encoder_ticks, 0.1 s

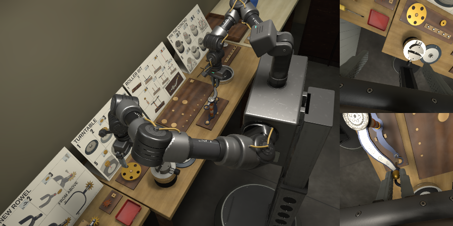R joints 105 56 -126 130 -66 -8 -96, 381 -362 1027, 0 0 -100, 97 -25 0, 15. L joints 128 33 -128 95 -72 29 147, 548 315 1230, 0 0 -100, 0 -100 0, 110. Torso joints 880. Base. Camera 34 868 2261, 32 -58 -75, -93 -36 -12
3244,2683,614,3526,1293,1954,960,15,3500,2421,596,3131,1226,2383,3716,110,880,0,0,2048

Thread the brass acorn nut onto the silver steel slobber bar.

3245,2682,622,3529,1285,1959,1313,0,3505,2420,596,3127,1223,2389,3712,110,875,0,0,2048
